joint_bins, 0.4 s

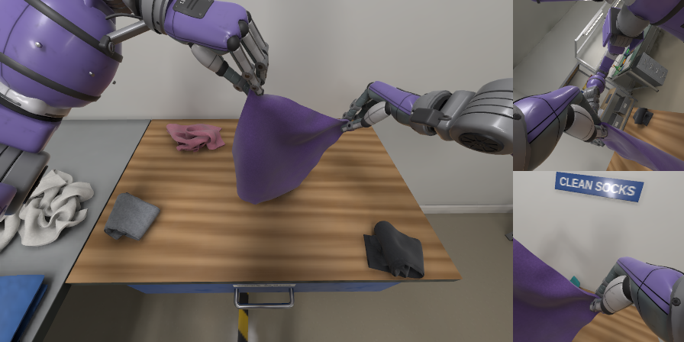R joints 87 76 -63 126 46 -38 69, 530 -194 1031, 32 43 -85, 93 3 36, 0, tips 15 36 126, 17 53 126, 4 49 125, -12 47 122. L joints 95 31 -41 94 119 -81 -65, 468 5 1142, 12 -53 -84, 51 76 -41, 0, tips 18 -40 125, 16 -54 126, 4 -45 124, -13 -47 122. Torso joints 424. Base. Head 0 50. Camera 166 0 1301, 64 0 -77, 0 -100 0

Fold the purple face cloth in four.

158 133 128 116 209 115 24 0 128 128 128 128 128 128 128 128 128 128 128 128 111 137 132 152 125 137 112 0 128 128 128 128 128 128 128 128 128 128 128 128 128 128 128 128 128 128
